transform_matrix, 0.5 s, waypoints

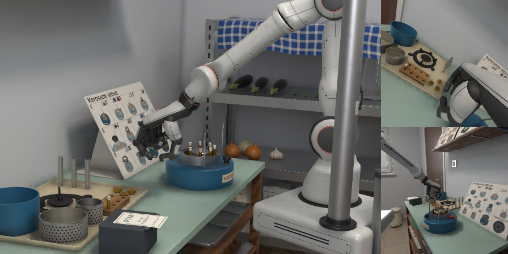R 515 225 118, 5 3 -100, 90 43 5, 6, tips 24 47 154, 25 87 157, 9 61 105, -14 57 94, -30 56 85. Base. Camera -789 1433 607, 68 -70 -21, -72 -70 2
matrix: -0.430 0.902 0.045 0.515 0.903 0.429 0.026 0.225 0.004 0.052 -0.999 0.118; gripper: 0.006; thumb: 0.024 0.047 0.154; index: 0.025 0.087 0.157; middle: 0.009 0.061 0.105; ring: -0.014 0.057 0.094; little: -0.030 0.056 0.085
base: 0.000 0.000 0.000

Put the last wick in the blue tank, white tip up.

matrix: 0.128 0.990 0.060 0.504 0.992 -0.128 -0.007 0.315 0.000 0.060 -0.998 0.100; thumb: 0.024 0.048 0.154; index: 0.025 0.086 0.156; little: -0.030 0.056 0.084
